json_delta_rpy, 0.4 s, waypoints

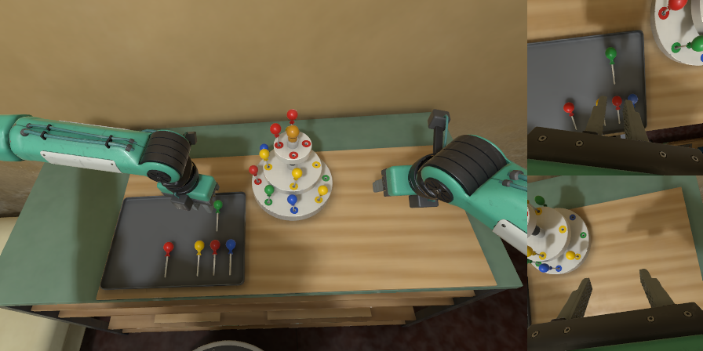R 612 -277 243, 41 15 -90, 33 -94 0, 70. L 497 121 154, 7 -4 -100, 4 -100 5, 24. Base. Camera 246 -153 763, 51 22 -83, 31 -95 -7

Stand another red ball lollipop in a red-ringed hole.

{"right": {"position": {"x": 0.0, "y": 0.3, "z": 0.1}}, "left": {"position": {"x": -44.7, "y": 31.7, "z": -24.0}, "rotation": {"roll": 0.6, "pitch": 16.9, "yaw": 6.5}, "grip": 0.30}, "base": {"forward": -0.2, "left": 0.0, "turn_left": 0.0}}
